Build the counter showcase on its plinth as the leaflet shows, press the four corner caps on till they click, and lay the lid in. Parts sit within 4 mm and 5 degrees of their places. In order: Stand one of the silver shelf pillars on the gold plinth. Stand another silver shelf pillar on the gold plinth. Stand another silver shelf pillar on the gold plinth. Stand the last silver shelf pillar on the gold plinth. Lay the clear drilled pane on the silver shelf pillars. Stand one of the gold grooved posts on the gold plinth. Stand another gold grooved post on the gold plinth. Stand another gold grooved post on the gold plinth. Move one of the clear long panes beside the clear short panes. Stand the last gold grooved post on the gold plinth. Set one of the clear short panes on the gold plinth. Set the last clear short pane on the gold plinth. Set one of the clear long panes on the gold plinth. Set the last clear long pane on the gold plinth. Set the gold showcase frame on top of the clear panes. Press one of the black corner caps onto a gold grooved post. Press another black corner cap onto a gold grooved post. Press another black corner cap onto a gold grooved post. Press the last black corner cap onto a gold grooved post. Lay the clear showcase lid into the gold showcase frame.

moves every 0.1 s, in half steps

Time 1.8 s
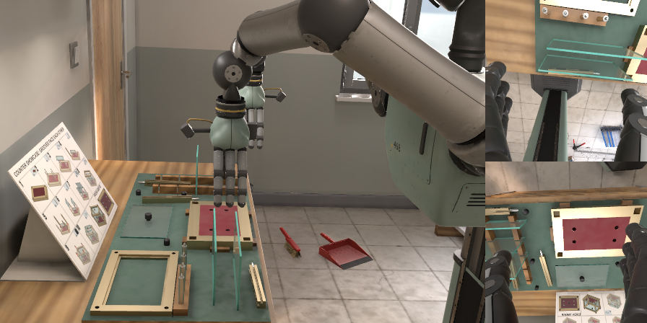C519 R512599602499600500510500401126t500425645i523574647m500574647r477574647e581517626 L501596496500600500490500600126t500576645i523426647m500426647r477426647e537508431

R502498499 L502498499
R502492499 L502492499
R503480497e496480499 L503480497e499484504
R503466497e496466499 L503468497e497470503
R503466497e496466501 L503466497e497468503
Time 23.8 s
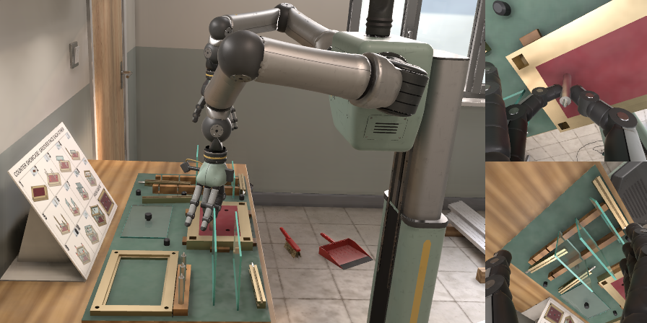C519 R484609674499600500585501448126t500425645i523574647m500574647r477574647e542523716 L491643562499600495545505589006t500513644i523416643m500489646r477416643e507532505

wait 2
Lt500488495m500521490
Lt500495498i500498499m500508497r500498499
Lt500501500i500499500m500500501r500499500
Lm500499500
Lt500501500
Lt500501500i500501500m500500499r500501500
Lt500503500i500497498m500498499r500497498
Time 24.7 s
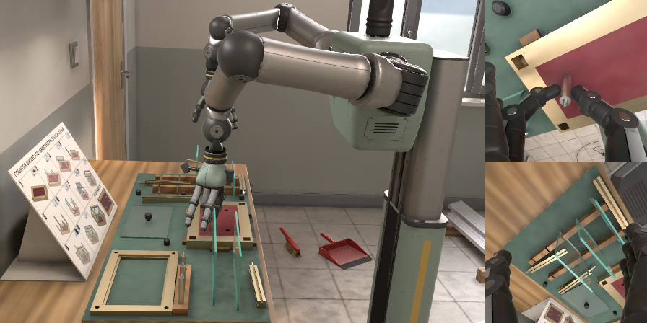C519 R484609674499600500585501448126t500425645i523574647m500574647r477574647e542523716 L491644562499600495545505589011t500515645i523417643m500487647r477417643e507532505

Lt500507500i500492495m500493500r500492495
Lt500508500i500487491m500492500r500487491
Lt500506500m500494500
Lt500503500
Li500495496r500495496
Li500489491r500489491
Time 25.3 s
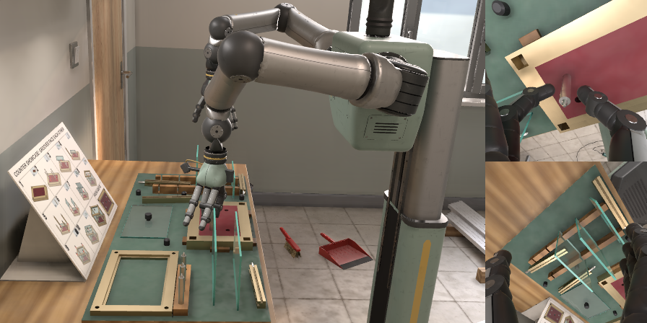C519 R484609674499600500585501448126t500425645i523574647m500574647r477574647e542523716 L491644562499600495545505589025t500522645i523407637m500479647r477407637e507532505

hold
Li500493493r500493494
Li500497497
Li500499499
L501496498
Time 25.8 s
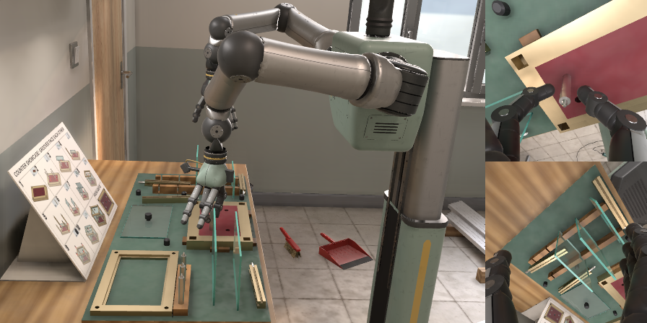C519 R484609674499600500585501448126t500425645i523574647m500574647r477574647e542523716 L491644562499600495545505589026t500522645i523397629m500479647r477398630e507532505

L502474499
L502448499
L502422499e515446492
L501406496
L498408477502492501500
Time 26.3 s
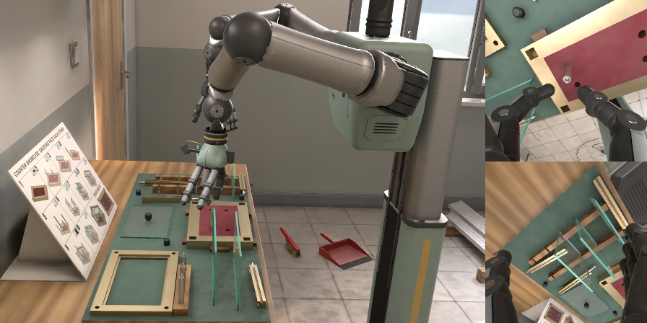C519 R484609674499600500585501448126t500425645i523574647m500574647r477574647e542523716 L491628562498600495545505589026t500522645i523397629m500479647r477398630e510521502

L494426455502480499500
L489456430502472499500
L487484415502466499500
L488498411501464498500
L488500413500464500500
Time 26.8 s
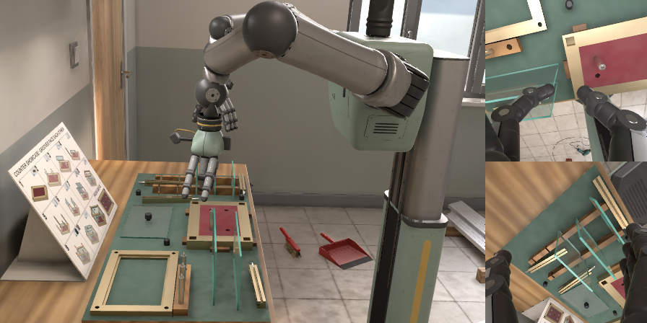C519 R483609674499600500585501448126t500425645i523574647m500574647r477574647e542523716 L488618544500600497519503598026t500522645i523397629m500479647r477398630e519518485

L488500411500462500500
L488498411502464501500e537506444
L488498411502464501500
L487500409500462500500
L488500411500464500500
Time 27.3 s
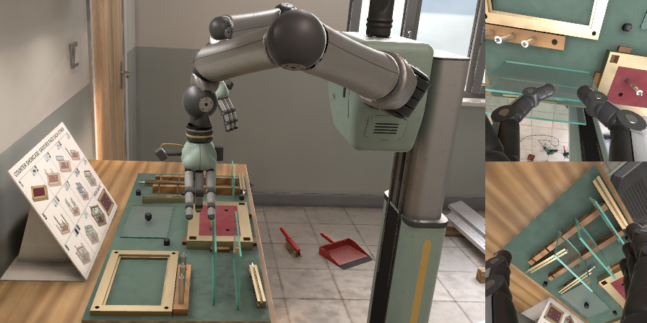C519 R484609674499600500585501448126t500425645i523574647m500574647r477574647e542523716 L484618520501600499484501599026t500522645i523397629m500479647r477398630e530520469

L486500411502464501500
L486500411502462501500
L489504416500464500500
L491520424499470502500e518514480
L491542437499474502500
